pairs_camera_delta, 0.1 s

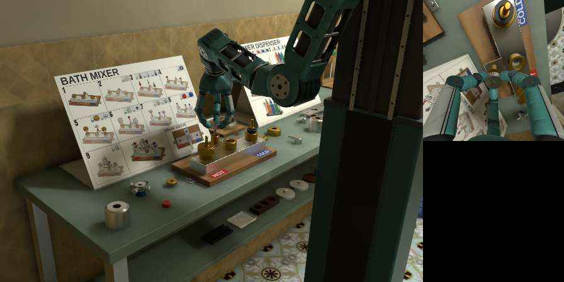R 11 -54 1222, -1 93 38, -12 37 -92, 27, tips 0 -21 153, 19 11 152, -19 11 152. Base. Camera 526, 1 -92 -38

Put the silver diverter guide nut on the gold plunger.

position x=+0 y=+19 z=+8 rotation rx=+0.0 ry=-0.1 rz=+0.1 grip=-14 thumb thumb_x=+0 thumb_y=+8 thumb_z=-3 index index_x=-11 index_y=-7 index_z=-5 middle middle_x=+11 middle_y=-7 middle_z=-5 | base forward=+0 left=+0 turn_left=+0.0
